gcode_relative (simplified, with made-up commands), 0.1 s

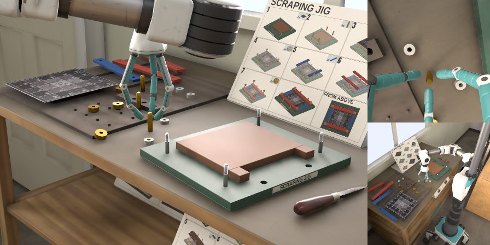R 465 -53 45, 0 1 -100, -71 -71 -1, 30, tips 0 -21 199, 18 11 200, -18 11 200. Base. Camera -222 -1118 508, 55 75 -36, 81 -59 0

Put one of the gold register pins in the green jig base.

G91 G1 X0.4 Y0.2 Z-0.4 A0.0 B0.0 C0.0 S29.8
